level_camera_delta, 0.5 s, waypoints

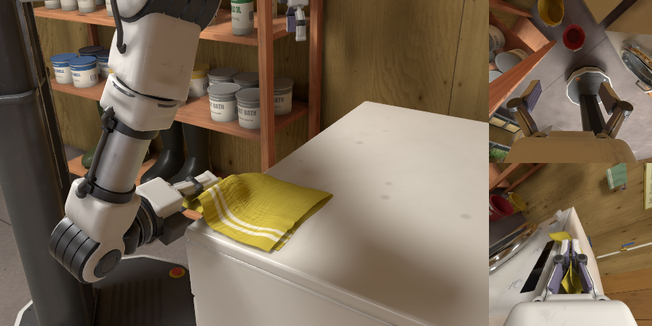R -72 375 688, 59 8 80, 37 -91 -17, 2. L 126 332 1431, 0 100 0, 16 0 -99, 96. Camera 1252, -2 44 90, 100 4 0

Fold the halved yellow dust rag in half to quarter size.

R512476492527503534498 L500500500
